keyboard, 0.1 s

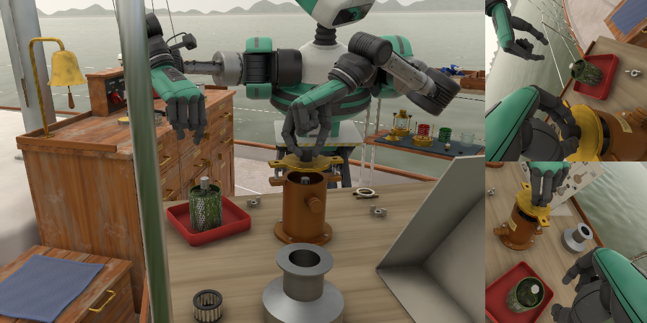R -109 226 759, 0 100 1, 72 0 -70, 19, tips 15 23 124, 16 70 125, 6 44 74, -10 40 66, -22 39 60. L 120 251 734, -6 95 -32, 100 5 -4, 15, tips 15 -31 124, 23 -61 125, 6 -62 125, -10 -43 56, -22 -42 50. Base. Camera 1309, 0 35 94, 100 1 0

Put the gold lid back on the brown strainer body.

L> f1 x15
